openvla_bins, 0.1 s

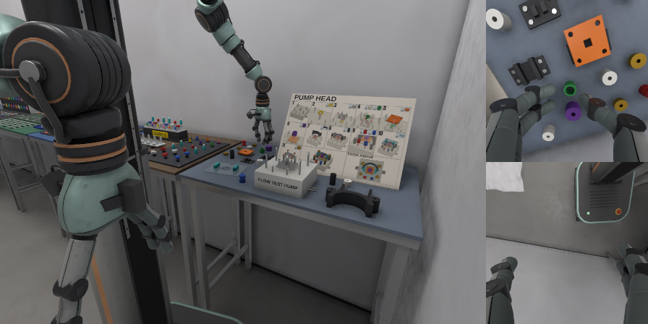R -142 140 306, 2 94 35, 30 -34 89, 126, tips 0 -75 146, 12 74 147, -12 74 147. L 85 -99 1135, 2 94 35, -57 -28 77, 29, tips 0 23 145, 12 -23 146, -12 -22 147. Base. Camera 374, -2 -94 -35

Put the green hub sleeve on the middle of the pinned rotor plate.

128 128 128 128 128 128 255 128 128 128 128 128 128 128 128 128 128 128 129 128 127 128 59 128 128 128 128 128 128 128 128 128 128 128 128
